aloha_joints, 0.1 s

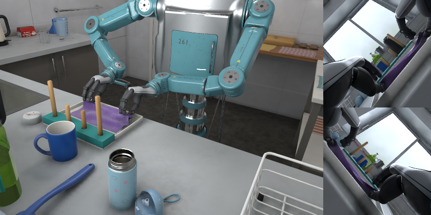R joints 15 71 -63 123 -59 -62 111, 441 -320 40, 71 -10 -70, 70 8 71, 22, tips 15 29 124, 22 66 126, 4 67 126. L joints 51 -3 -98 86 -40 -80 88, 471 -139 41, 71 -11 -69, -65 26 -71, 21, tips 16 -29 124, 21 -64 126, 4 -66 125. Torso joints 299. Base. Camera 1188 282 479, -83 -33 -45, -38 92 4
[0.886, -0.044, -1.706, 1.499, -0.706, -1.391, 1.542, 0.21, 0.016, -0.029, 0.124, 0.021, -0.064, 0.126, 0.004, -0.066, 0.125, 0.261, 1.234, -1.103, 2.146, -1.038, -1.079, 1.935, 0.23, 0.015, 0.029, 0.124, 0.022, 0.066, 0.126, 0.004, 0.067, 0.126, 0.299, 0.000, 0.000, 0.000]

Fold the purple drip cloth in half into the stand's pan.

[0.902, -0.049, -1.712, 1.497, -0.690, -1.393, 1.547, 0.40, 0.016, -0.020, 0.124, 0.021, -0.073, 0.125, 0.004, -0.073, 0.125, 0.269, 1.234, -1.100, 2.148, -1.027, -1.073, 1.929, 0.39, 0.015, 0.021, 0.124, 0.021, 0.073, 0.125, 0.004, 0.073, 0.124, 0.299, 0.000, 0.000, 0.000]
